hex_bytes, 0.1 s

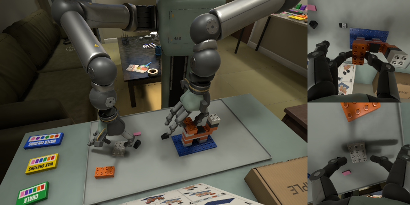R -156 520 364, 0 100 -1, -98 0 19, 54, tips 0 -37 132, 23 101 131, 0 35 134, -23 102 130. L 117 429 384, -5 100 -2, 97 6 25, 25, tips 0 22 144, 23 -77 145, 0 -21 146, -23 -85 142. Base. Camera 560, -2 65 76, 100 3 0

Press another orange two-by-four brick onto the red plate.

8008008008008008009188008008008008008008008008008008008008007FF80F800800800EB0800800800800800800800800800800800800800800800
